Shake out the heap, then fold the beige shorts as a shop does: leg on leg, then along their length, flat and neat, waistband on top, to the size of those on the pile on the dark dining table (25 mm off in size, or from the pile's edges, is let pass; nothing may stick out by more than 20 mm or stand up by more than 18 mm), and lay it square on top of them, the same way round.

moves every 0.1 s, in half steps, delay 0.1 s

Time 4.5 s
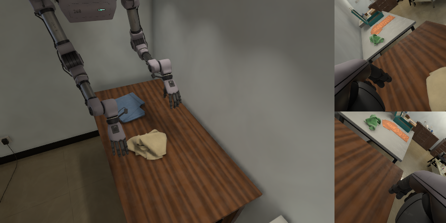C540 R448706421500600500544500410096t515488623i526605624m505606625r484606622l460602603e380620489 L510685494500600500456500590096t515512623i526395624m505394625r484394622l460398603e455628583

hold
B500499502
B500496507
B500493513
B500489520
B499485528
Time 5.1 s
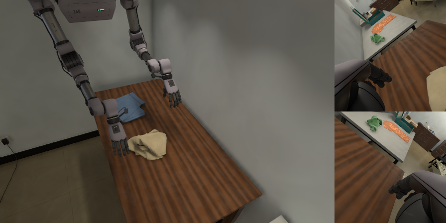C540 R449706421500600500546500411096t515488623i526605624m505606625r484606622l460602603e379620488 L510685496500600500454500589096t515512623i526395624m505394625r484394622l460398603e453628584

B499481535
B500478540
B500475546
B500472551
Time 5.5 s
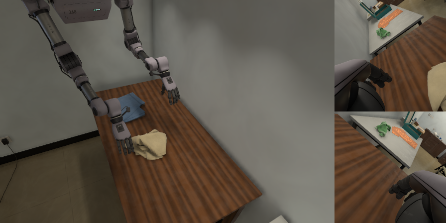C540 R455706425500600500556500417096t515488623i526605624m505606625r484606622l460602603e378620482 L507685506500600500444500583096t515512623i526395624m505394625r484394622l460398603e438628587

B500469557
B500466563
B500463567
B501461571
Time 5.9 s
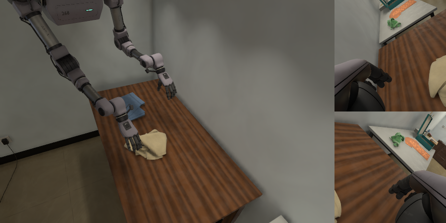C540 R464706431500600500570500428096t515488623i526605624m505606625r484606622l460602603e378620474 L500685520500600500430500572096t515512623i526395624m505394625r484394622l460398603e418628588

B501459574
B501457579
B501456581
B501455582
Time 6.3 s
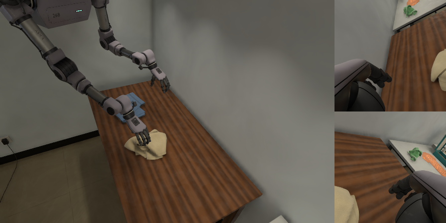C540 R472706439500600500583500444096t515488623i526605624m505606625r484606622l460602603e379620466 L490685534500600500418500557096t515512623i526395624m505394625r484394622l460398603e399628585

B501455583
B501453586
B501453586
B502453585
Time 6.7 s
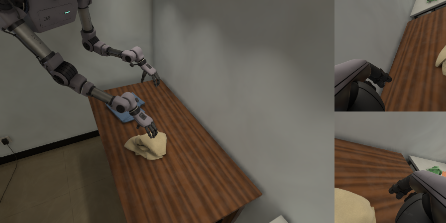C540 R479706453500600500594500466096t515488623i526605624m505606625r484606622l460602603e383620455 L474685549500600500406500534096t515512623i526395624m505394625r484394622l460398603e373628575

B502455583
B501455584
B501456583
B501457578
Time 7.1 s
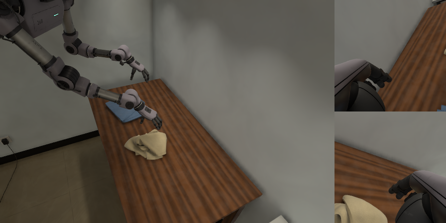C540 R484706469500600500600500494096t515488623i526605624m505606625r484606622l460602603e392620443 L451685560500600499400500506096t515512623i526395624m505394625r484394622l460398603e345628554

B501458576
B501460573
B500462570
B500465565
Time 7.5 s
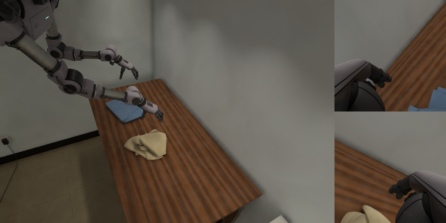C540 R484706481500600500599500514096t515488623i526605624m505606625r484606622l460602603e398620438 L434685563500600499401500486096t515512623i526395624m505394625r484394622l460398603e333628540

B500468559
B500471553
B500474548
B500477543
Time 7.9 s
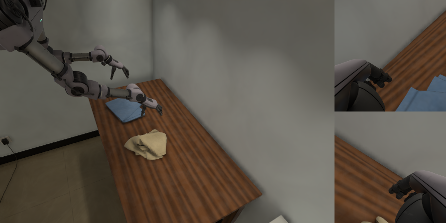C540 R482706492500600500595500531096t515488623i526605624m505606625r484606622l460602603e405620434 L418685564500600500405500469096t515512623i526395624m505394625r484394622l460398603e323628522

B500480538
B499484530
B499487523
B500490517
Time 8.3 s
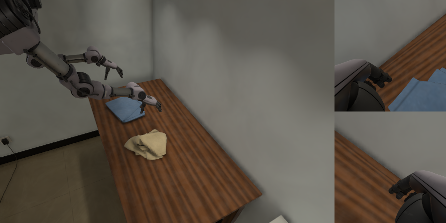C540 R480706498500600500591500542096t515488623i526605624m505606625r484606622l460602603e410620432 L408685563500600500409500458096t515512623i526395624m505394625r484394622l460398603e318628510

B500494510
hold
hold
hold
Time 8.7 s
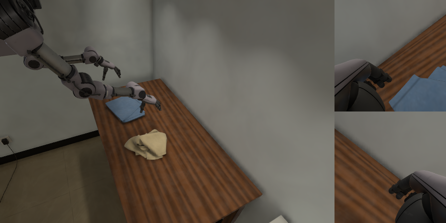C540 R479706500500600500589500545096t515488623i526605624m505606625r484606622l460602603e412620432 L405685562500600500411500455096t515512623i526395624m505394625r484394622l460398603e317628506

hold
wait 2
R503500498501502497500
R510500494501504494500
R516498488504506491500
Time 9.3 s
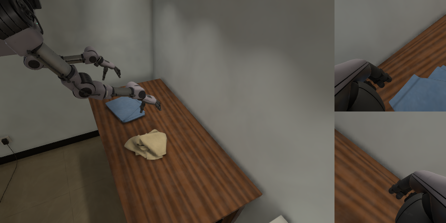C540 R480706500501600500590499544096t515488623i526605624m505606625r484606622l460602603e411620431 L405685562500600500411500455096t515512623i526395624m505394625r484394622l460398603e317628507

R524496482506508487500
R532494475510512482500
R537490472514512477500
R540484470516512473500
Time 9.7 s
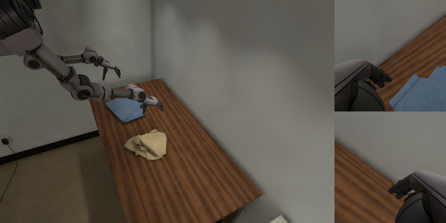C540 R485705496510599504592489539096t515488623i526605624m505606625r484606622l460602603e410622429 L405685562500600500411500455096t515512623i526395624m505394625r484394622l460398603e317628507

R539478468518510469500
R542468469522506467500
R536460475525500465500
R530450481530492465500
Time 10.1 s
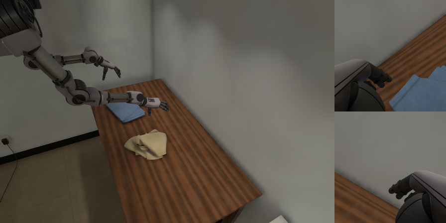C540 R494700490532593516589465529096t515488623i526605624m505606625r484606622l460602603e406625423 L405685562500600500411500455096t515512623i526395624m505394625r484394622l460398603e317628507

R517444486531484466500
R503444493529476472500
R490440506527466478500e478510473
R479436523521456482500
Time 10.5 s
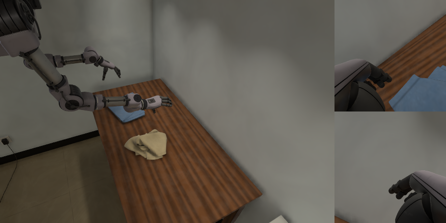C540 R499688488549577540574439528096t515488623i526605624m505606625r484606622l460602603e402627417 L405685562500600500411500455096t515512623i526395624m505394625r484394622l460398603e317628507

R469438541513450487500
R461450544505448492500
R455464534497448502500
R451480517488452510500
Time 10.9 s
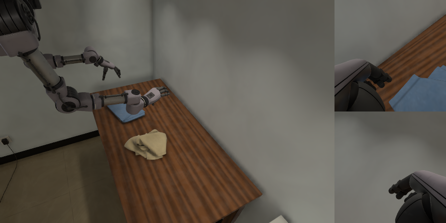C540 R491675497535568565552429547096t515488623i526605624m505606625r484606622l460602603e399628416 L405685562500600500411500455096t515512623i526395624m505394625r484394622l460398603e317628507

R452494500477456517500
R456504483469464522500
R463510464460472526500
R469514448454482529500
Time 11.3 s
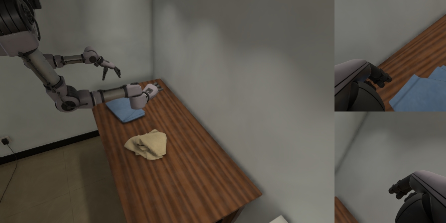C540 R481674497509579560543443569096t515488623i526605624m505606625r484606622l460602603e398628417 L405685562500600500411500455096t515512623i526395624m505394625r484394622l460398603e317628507

R480514435450494530500
R485510424448504531500
R489504417447512529500
R495496413448520526500
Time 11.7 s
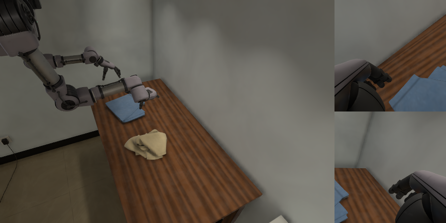C540 R475677482486595529547481586096t515488623i526606624m505606625r484606622l460602603e397628418 L405685562500600500411500455096t515512623i526395624m505394625r484394622l460398603e317628507

R496488412448526523500
R496482419452530518500
R496478427458532515500
R496476434463532512500
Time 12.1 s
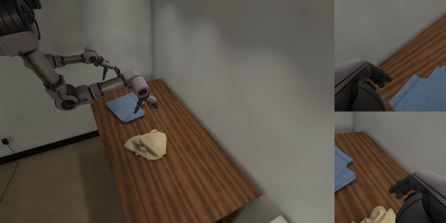C540 R472674460470595495565524572096t515488623i526606624m505606625r484606622l460602603e397627420 L405685562500600500411500455096t515512623i526395624m505394625r484394622l460398603e317628507

R496476441468530509500
R494478449472526508500
R495480458477524505500
R498484471483518504500
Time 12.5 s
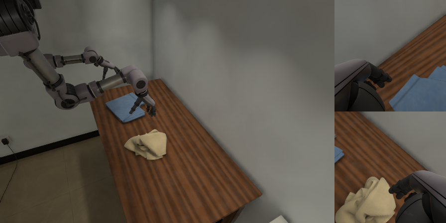C540 R471670449461591483575541551096t515488623i526606624m505606625r484606622l460602603e396627420 L405685562500600500411500455096t515512623i526395624m505394625r484394622l460398603e317628507

R497490481489512502500
R499494491494506502500
R499498498
hold
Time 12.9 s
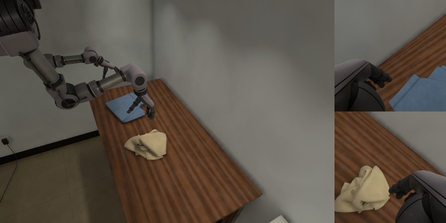C540 R470667444458588480579547539096t515488623i526606624m505606625r484606622l460602603e397627421 L405685562500600500411500455096t515512623i526395624m505394625r484394622l460398603e317628507

hold
L500480504497500507500
L501458509493500514500
L504442514491500520500
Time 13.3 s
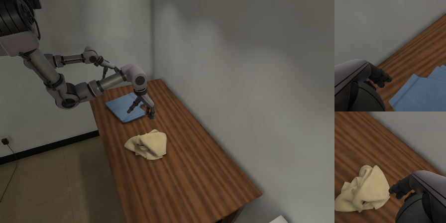C540 R470667444458588479579547539096t515488623i526606624m505606625r484606622l460602603e397627421 L405682562497600498411496455096t515512623i526395624m505394625r484394622l460398603e318628509

L504436514489500524500
L504432514487500525500
R500500500 L504430514487500525500
L504430514487502525500
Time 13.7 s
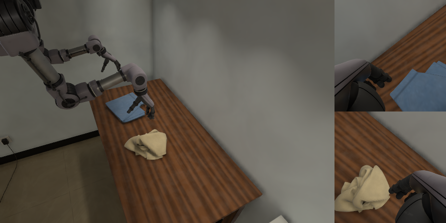C540 R470667444458588479579547539096t515488623i526606624m505606625r484606622l460602603e397627421 L405668565480598490413478456096t515512623i526395624m505394625r484394622l460398603e327628518

L504434514486502523500
L504438514488500522500
L503448512490500518500
L502470506495500510500
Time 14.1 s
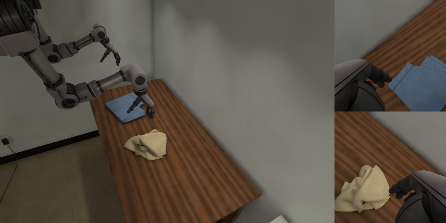C540 R470667444458588479579547539096t515488623i526606624m505606625r484606622l460602603e397627421 L405656567467593483417463459096t515512623i526395624m505394625r484394622l460398603e336626526

hold
hold
hold
hold
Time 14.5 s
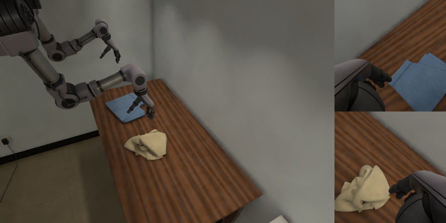C540 R470667444458588479579547539096t515488623i526606624m505606625r484606622l460602603e397627421 L405652568462591481419458459096t515512623i526395624m505394625r484394622l460398603e339625528

B501494500
B501484500
B502472500
B503461500
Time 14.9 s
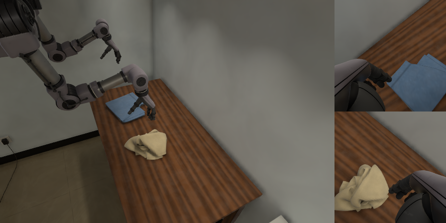C540 R473667439458588479579547539096t515488623i526606624m505606625r484606622l460602603e400627416 L408652563462591481419458459096t515512623i526395624m505394625r484394622l460398603e342625523

B504452500
B505444500
B505439499
B506436499
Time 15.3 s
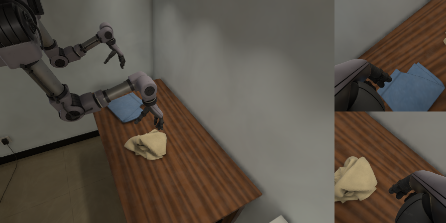C540 R485667419458588479579547539096t515488623i526606624m505606625r484606622l460602603e412627396 L421652543463591481419458460096t515512623i526395624m505394625r484394622l460398603e354625504

B506434500
B506435500
B505437500
B505443500
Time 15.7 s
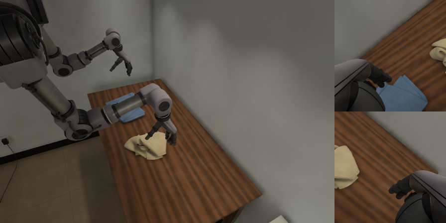C540 R499667397458588479579547539096t515488623i526606624m505606625r484606622l460602603e423627377 L434652521463591481419458460096t515512623i526395624m505394625r484394622l460398603e366625485

B504448500
B504457500
B503466500
B502478500
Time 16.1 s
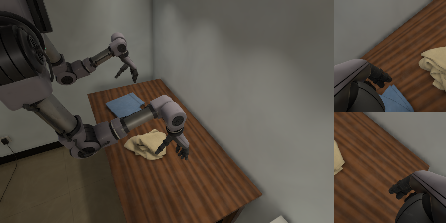C540 R510667379458588479579547539096t515488623i526606624m505606625r484606622l460602603e435627358 L445652504462591481419458460096t515512623i526395624m505394625r484394622l460398603e378625466

B501489500
hold
hold
hold
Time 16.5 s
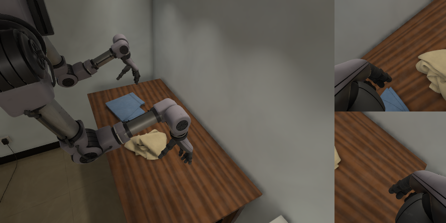C540 R512667376458588480579547539096t515488623i526606624m505606625r484606622l460602603e438627353 L447652500462591481419458460096t515512623i526395624m505394625r484394622l460398603e381625461

hold
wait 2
R500504500 L500504500
R500512500e500512500 L500512500e500512500
R500524500e500526500 L500524500e500526500
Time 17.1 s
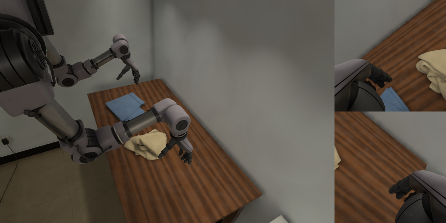C540 R512667376458588479579547539096t515488623i526606624m505606625r484606622l460602603e438627353 L447652500463591481419458460096t515512623i526395624m505394625r484394622l460398603e381625461

R500536500e500538500 L500536500e500538500
R500544500e500540500 L500544500e499542498
R500552500e499544498 L500554500e498544497
R499552498e499544498 L499552498e498544497
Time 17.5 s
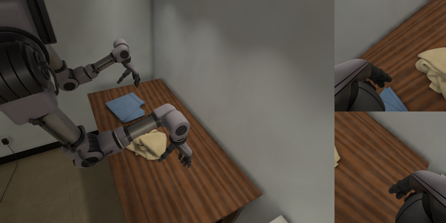C540 R512675376458588479579547539096t515488623i526606624m505606625r484606622l460602603e438634353 L447660500463591481419458460096t515512623i526395624m505394625r484394622l460398603e381632461

R500546500e499542498 L500544500e499542498
R500538500e500540500 L501538502e500540500
R500540500e500542500 L500540500e500542500
R500542500e500542500 L500540500e500542500
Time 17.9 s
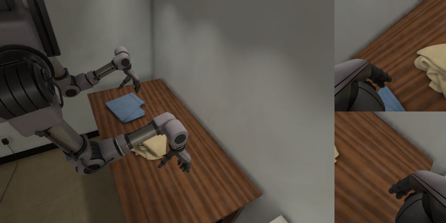C540 R512686376458588479579547539096t515488623i526606624m505606625r484606622l460602603e438645353 L447671500462591481419458460096t515512623i526395624m505394625r484394622l460398603e381644460

R500540500e500542500 L500540500e500542500
R500540500e500542500 L500540500e500542500
R500540500e500542500 L500542500e500542500
R500542500e500542500 L500542500e500542500
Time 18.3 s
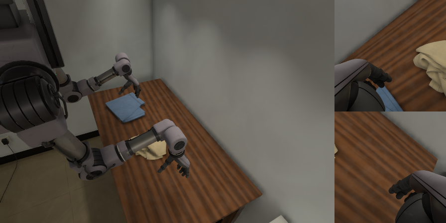C540 R512694376458588479579547539096t515488623i526606624m505606625r484606622l460602603e438652353 L447679500462591481419458460096t515512623i526395624m505394625r484394622l460398603e381650460

R500542500e500542500 L500542500e500542500
R500542500e500542500 L500542500e500542500
R500542500e500542500 L500542500e500542500
R500540500e500542500 L500540500e500542500
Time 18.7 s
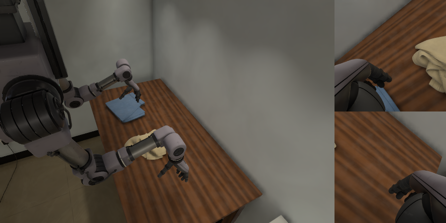C540 R512703376458588479579547539096t515488623i526606624m505606625r484606622l460602603e438661353 L447688500462591481419458460096t515512623i526395624m505394625r484394622l460398603e381659460

R500540500e500542500 L500540500e500542500
R500540500e500542500 L500540500e501542502
R500534500e501540502 L500532500e502540503
R500522500e502532503 L500522500e502532503
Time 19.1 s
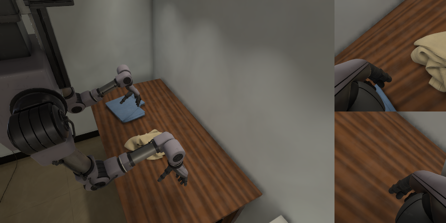C540 R512713376458588479579547539096t515488623i526606624m505606625r484606622l460602603e438673353 L447698500462591481419458460096t515512623i526395624m505394625r484394622l460398603e381671460

Re501516502 Le501516502
R500502500
hold
hold
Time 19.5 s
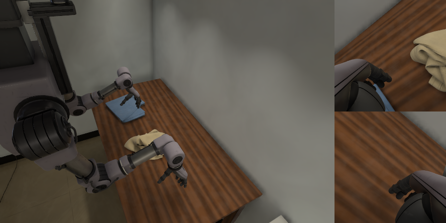C540 R512714376458588479579547539096t515488623i526606624m505606625r484606622l460602603e438675353 L447699500462591481419458460096t515512623i526395624m505394625r484394622l460398603e381673461

L500502500
Lt500499500i500501500m500501500r500501500l500501500
L504506495501498497500t500496501i500504501m500505500r500505500l501503502
L507514488504496495500t500493501i499507501m500508500r501508500l501505503
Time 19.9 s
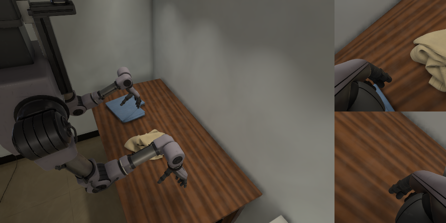C540 R512715376458588479579547539096t515488623i526606624m505606625r484606622l460602603e438675353 L448700500463591481419459459096t515510623i526396625m505395625r484395622l461399604e381673460

L510524479506494491500t500491501i499509501m500510500r501510500l502507504
L515534471509492487500t500489500i499510500m500510500r501510500l501507503
L516540469509490485500t500489500i499510500m500511500r501510500l502507503
L515542467509490485500t500489500i499510500m500511500r501510500l502508502
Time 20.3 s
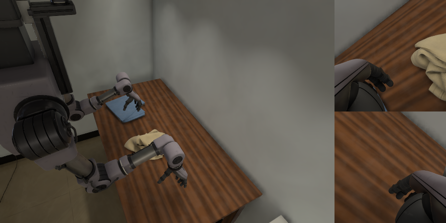C540 R512715376458588479579547539096t515488623i526606624m505606625r484606622l460602603e438675353 L450705496470594484418466453078t515500624i525407626m505406625r485407622l462407607e380675453

L514542470509490485500t500489500i499511500m500511500r501511500l502509502
L515542471509490485500t500489500i499511500m500511500r501511500l502510501
L513544473509490485500t500489500i499510500m500511500r501511500l502509500
L512546474509490485500t500494500i500502500m500502500r500505500
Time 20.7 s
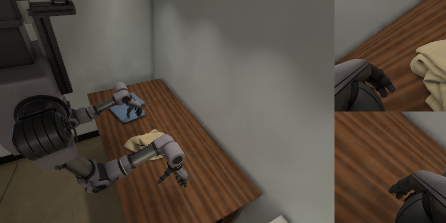C540 R512715376458588479579547539096t515488623i526606624m505606625r484606622l460602603e438675353 L454716489484598489419480444047t515485624i523422626m505422625r486422622l465420610e377678435

L510548475509492487500t500502500i500501500m500501500r500501500l500499500
L511548476508494490500t500501500i500502500m500502500r500502500l500499500
L512548478506494491500i500501500m500501500r500502500l501503500
L510548479505494492500t501486498i499507499m500503499
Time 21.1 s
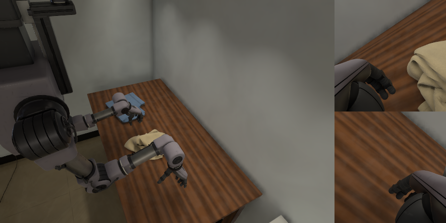C540 R512715376458588479579547539096t515488623i526606624m505606625r484606622l460602603e438675353 L457724485491599494421489440045t515484624i523424626m505424625r487424622l465421610e376678427

L510550479506494494500t500499500i500502500m500501500l500499500
L509552480506494494500t499500500m500501500l500501500
L508550483506496494500t499504501i500498500
L506550484505496492500
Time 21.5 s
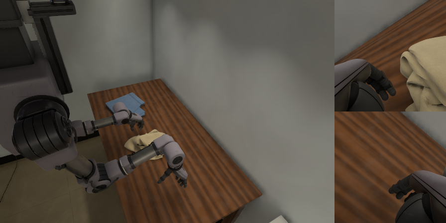C540 R512715376458588479579547539096t515488623i526606624m505606625r484606622l460602603e438675353 L459737480496600497423496436040t515481624i523426626m505425625r487426622l466424610e377677419

L506542487505496492500
L504530491504496495500
L502514496
hold
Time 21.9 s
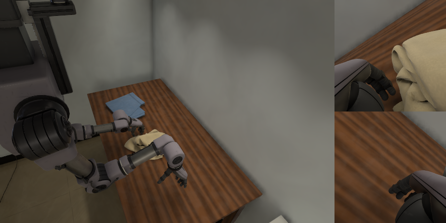C540 R512715376458588479579547539096t515488623i526606624m505606625r484606622l460602603e438675353 L460743478500600500425500434040t515481625i523426625m505425625r487426622l466425610e377677417

L500500500
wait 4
L499502503
hold
hold
